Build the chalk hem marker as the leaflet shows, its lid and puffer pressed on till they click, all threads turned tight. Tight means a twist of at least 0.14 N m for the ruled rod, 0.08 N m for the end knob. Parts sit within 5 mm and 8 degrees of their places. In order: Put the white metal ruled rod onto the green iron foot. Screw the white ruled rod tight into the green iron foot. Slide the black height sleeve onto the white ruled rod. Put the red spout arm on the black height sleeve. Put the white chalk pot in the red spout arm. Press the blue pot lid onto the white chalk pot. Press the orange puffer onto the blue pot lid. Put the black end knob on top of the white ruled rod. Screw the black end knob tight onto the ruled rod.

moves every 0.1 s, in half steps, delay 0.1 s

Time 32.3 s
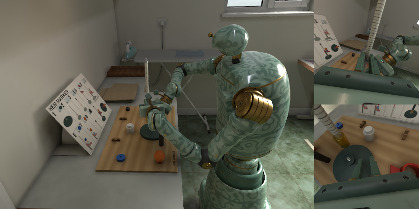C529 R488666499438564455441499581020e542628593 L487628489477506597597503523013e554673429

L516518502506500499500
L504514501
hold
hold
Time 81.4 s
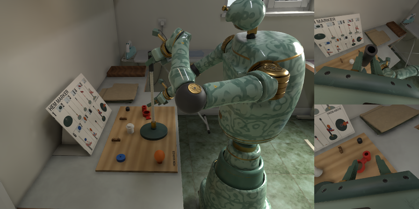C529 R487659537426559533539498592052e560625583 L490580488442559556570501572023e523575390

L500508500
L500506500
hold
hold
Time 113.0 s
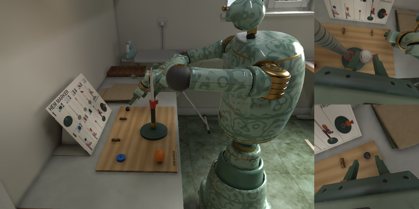C529 R457660544440579513521500598048e544605583 L494624499441580514524500597039e518569419

L545478461498500500503
L531506437498504500500
L514528419498508500504
L496542408498512500500
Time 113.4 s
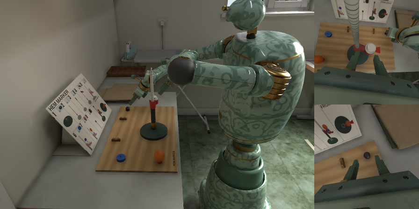C529 R457660544440579513521500598048e544604583 L502619491441579515526501597042e519563412

L485546405498512502505
L476548409501508504500
L470548410501502504505
L462548411501494506500
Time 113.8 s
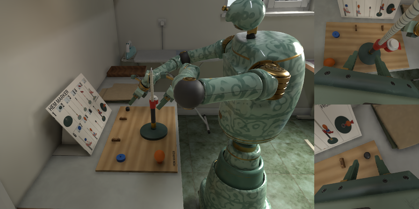C529 R457660544440579513521500598048e544605583 L500628471441579519533502594051e523573390

L456550414501486508505
L451552419504478512500
L446552423504472514503
L443554432502468514500
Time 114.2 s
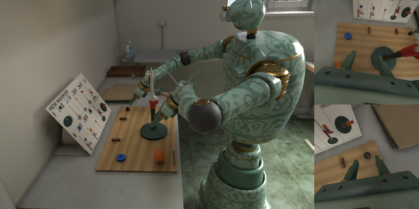C529 R457660544440579513521500598048e544604583 L491639453435575515524502597061e532582374

L438556439502466512500
L430560452502466512500
L426562465502468512500
L432558478502476510500
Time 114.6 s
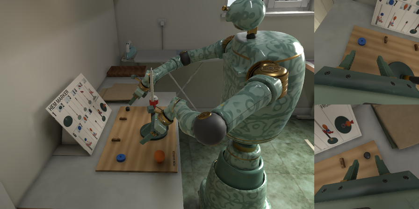C529 R457660544440579513521500598048e544604583 L477651440427569500501501600064e534591373

L444546488501486506500
L461532496501494504500
L476518500
L488506502
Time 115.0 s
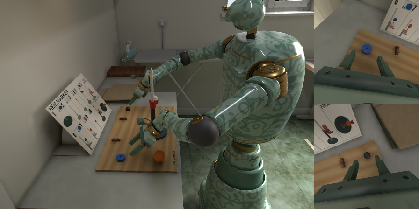C529 R457660544440579513521500598048e544604583 L465662436425565491489501599064e532597379

hold
hold
L492504501
L482512499
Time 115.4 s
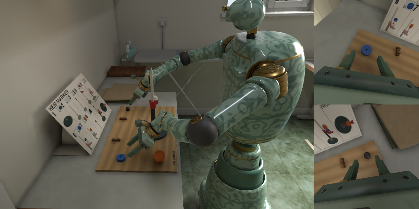C529 R457660544440579513521500598048e544604583 L464663436424565492489500599064e531598380

L469522499
L459530498498498502500
L459532498
L467528497500500500500
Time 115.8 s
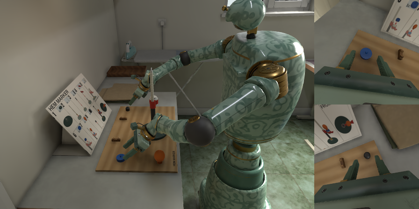C529 R457660544440579513521500598048e544604583 L457667436424564491489501599064e530600383

L477518497
L485512496
L492506499
hold
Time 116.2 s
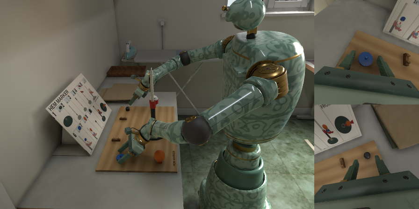C529 R457660544440579513521500598048e544604583 L452672435424565491489501599064e529602387

hold
L502500500500500500460
L502500500500500500460
L500500500500500500460
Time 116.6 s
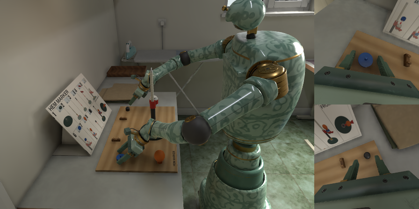C529 R457660544440579513521500598048e544604583 L451672435424565491489501599056e529602387

L500498500500500500490
L502498500500500500490
L502498500500500500490
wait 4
L500486500e496488499
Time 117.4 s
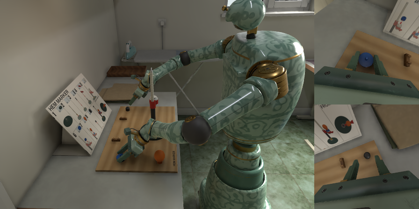C529 R457660544440579513521500598048e544604583 L451672435424565491489501599040e529602387

L502470502e497478492
L509446509500502500500e498470484
L519428519500504500500e499466482
L540430534500506500500e498470486
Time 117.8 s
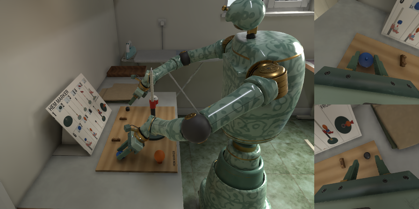C529 R457660544440579513521500598048e544604583 L452667436424565492490501599040e528598386

L561440551500506500500
L576458559500508500500
L582464562500508500500
L589470563500510500500
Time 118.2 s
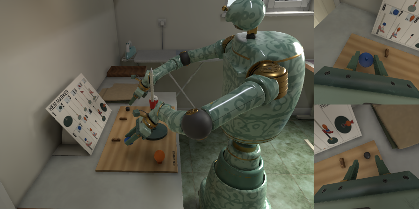C529 R457660544440579513521500598048e544605583 L463654446424564495494501600040e528593384

L589470563500510500500
L589470565500512500500
L587468563498512500500
L585464566500512500500
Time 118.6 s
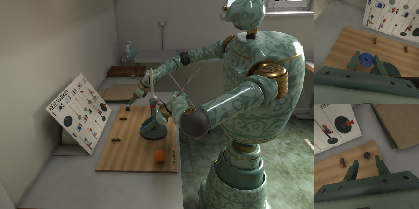C529 R457660544440579513521500598048e544605583 L481648459423564501502500600040e526595388

L583462566500512500500e480500556
L579458567500510500500
L574452570500510500500
L562444573500512500500
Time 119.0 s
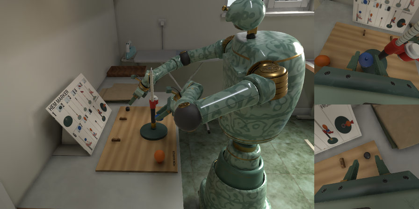C529 R457660544440579513521500598048e544604583 L499640472424564508510500599040e522595399

L548438576500512500500
L522434576500510500500
L493434574500508500500
L455442564500508500500
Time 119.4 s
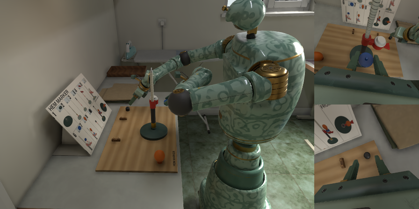C529 R457660544440579513521500598048e544604583 L508627488424564513518501598040e518589415

L429458551500508500500
L422482532502508500500
L432504519
L458516506
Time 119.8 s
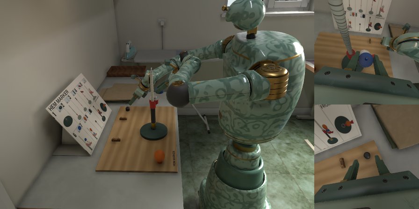C529 R457660544440579513521500598048e544604583 L496618499426565517523501597040e518587420

L484520502500502502500
L498516498
L500506498
hold
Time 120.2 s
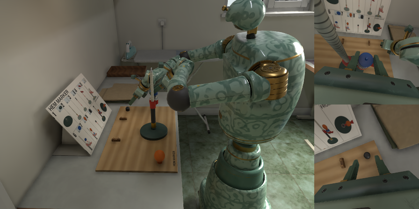C529 R457660544440579513521500598048e544605583 L491622500426564518524501597040e518590419

L500500500
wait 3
L502502498
L501506496500500498500
L500510498
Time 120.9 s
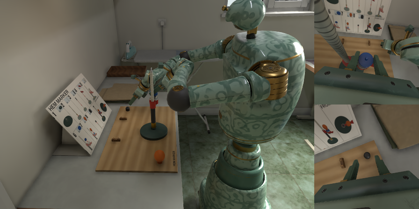C529 R457660544440579513521500598048e544604583 L491622500426564518524501597040e519590419

L500510500
L502508500
L502508500
L500508500
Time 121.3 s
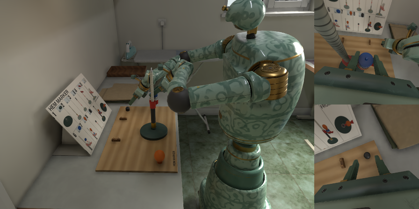C529 R457660544440579513521500598048e544604583 L491624500426565518524501597040e519591418

L500506500
L502506500
L502508500
L500510500
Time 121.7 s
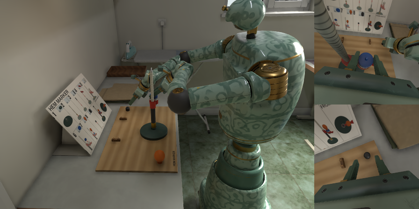C529 R457660544440579513521500598048e544604583 L491626500426565518524501597040e519592418

L500508500
L500500500
L502498500
hold
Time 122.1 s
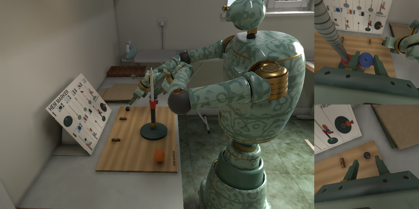C529 R457660544440579513521500598048e544604583 L490627500426565518524501597040e519593418

hold
hold
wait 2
L500500500
L498502500
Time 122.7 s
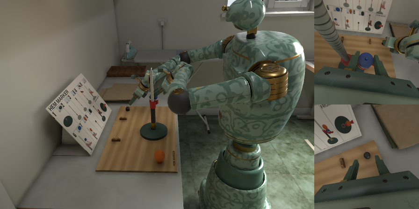C529 R457660544440579513521500598048e544604583 L491627500426565518524501597040e519593418

L498504500
L500506500
L500510500
L500512500
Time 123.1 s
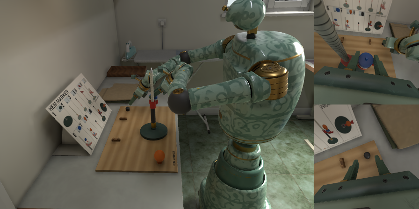C529 R457660544440579513521500598048e544604583 L490627500426565518524501597040e519593418

L500514500
L500516500
L500518500
L500522500
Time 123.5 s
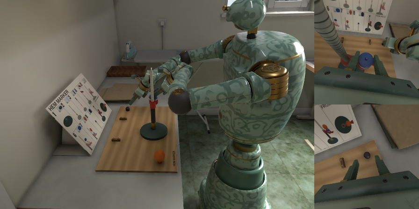C529 R457660544440579513521500598048e544604583 L490627500425564518524501597040e519593419

L502524498
L502526498
L500528498
L500530498
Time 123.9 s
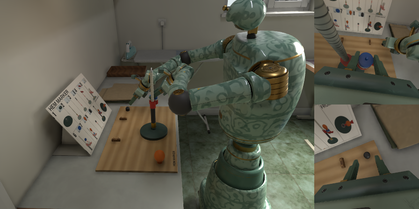C529 R457660544440579513521500598048e544605583 L490628500425563518524501597040e519594418

L498500500500500498500
L500500498499500496500
hold
hold
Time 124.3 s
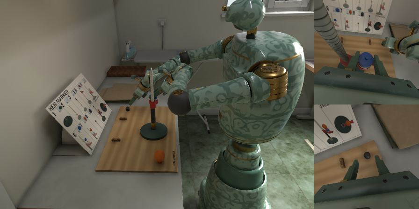C529 R457660544440579513521500598048e544605583 L490628500425564518524500597040e519593418

R502498500
hold
L500502498498500498510
L502502498497500496508
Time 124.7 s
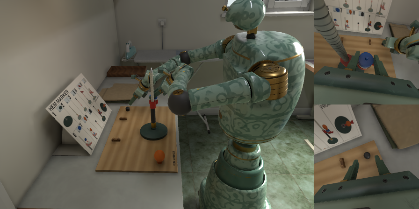C529 R457660544440579513521500598048e544604583 L490628500425564518524500597040e519593418

hold
hold
hold
hold
L502486500
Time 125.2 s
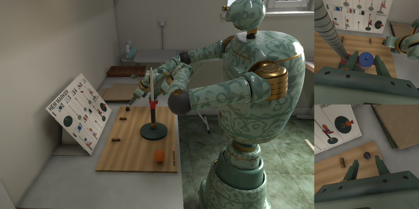C529 R457660544440579513521500598048e544604583 L490628500426565518524501597048e519593418

L504472499
L515454508
L531444515500504498500
L556460524499508496500
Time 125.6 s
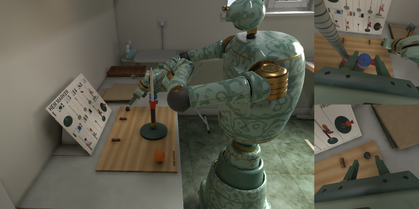C529 R457660544440579513521500598048e544605583 L492621501426565518525501597048e519590419

L572492523497512494505
L578530504497518492500
L567558477497522492504
L548578444497522492500
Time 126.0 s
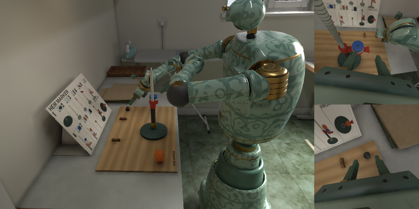C529 R457660544440579513521500598048e544604583 L507622503432569524535501594057e518587423

L532586420496518490505
L514582405497504492500
L502576394499490496504
L492568386500472500500e542546406
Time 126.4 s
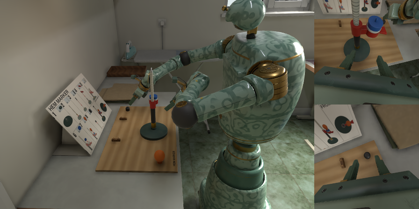C529 R457660544440579513521500598048e544605583 L512639486437573528542501591066e522598405

L487560379501456504504
L485552375501444508500
L484546373502436512500
L486540371500436512500
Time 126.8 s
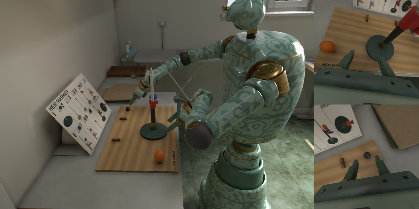C529 R457660544440579513521500598048e544604583 L509652461429570508511500599070e531607387

L491530376498444510500
L495520391497458509500
L497514413499472506500
L494510446499486504500
